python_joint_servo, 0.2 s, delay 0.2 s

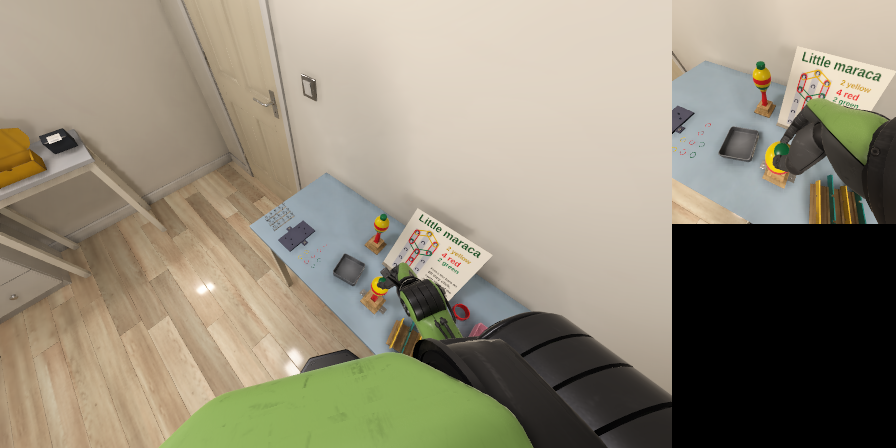R joints -29 16 135 -74 74, 332 -206 215, 21 41 -89, 61 -77 -21, 10, tips 15 30 124, 15 65 125, 7 45 63, -11 42 56. Torso joints 898. Base. Head -12 55. Camera 120 -15 863, 56 -12 -82, -21 -98 0
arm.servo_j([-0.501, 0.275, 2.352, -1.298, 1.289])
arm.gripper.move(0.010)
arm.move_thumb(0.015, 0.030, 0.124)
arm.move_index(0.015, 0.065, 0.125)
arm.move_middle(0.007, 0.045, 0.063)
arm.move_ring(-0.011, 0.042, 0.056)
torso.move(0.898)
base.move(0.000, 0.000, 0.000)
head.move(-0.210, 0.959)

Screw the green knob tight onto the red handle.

arm.servo_j([-0.428, 0.241, 2.347, -1.428, 1.091])
arm.gripper.move(0.012)
arm.move_thumb(0.015, 0.028, 0.124)
arm.move_index(0.015, 0.066, 0.125)
arm.move_middle(0.007, 0.044, 0.063)
arm.move_ring(-0.010, 0.042, 0.056)
